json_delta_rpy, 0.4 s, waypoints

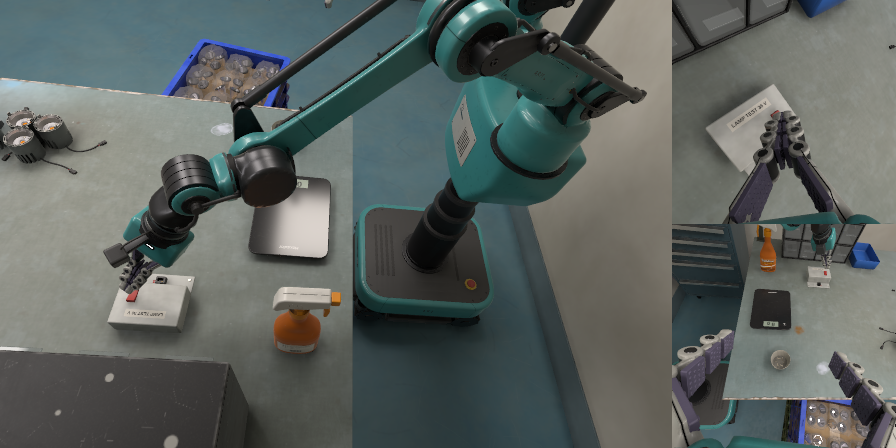R 565 -13 321, 6 76 -65, 99 -14 -7, 116. L 799 524 92, 50 22 -84, 83 -40 39, 0. Camera 514 799 742, -8 -55 -83, -99 -2 12

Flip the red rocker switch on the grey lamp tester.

{"right": {"position": {"x": -0.2, "y": -0.1, "z": 0.1}, "rotation": {"roll": 0.1, "pitch": -0.1, "yaw": 0.0}}, "left": {"position": {"x": 13.9, "y": 13.1, "z": -23.7}, "rotation": {"roll": 0.1, "pitch": -0.3, "yaw": 0.0}}}
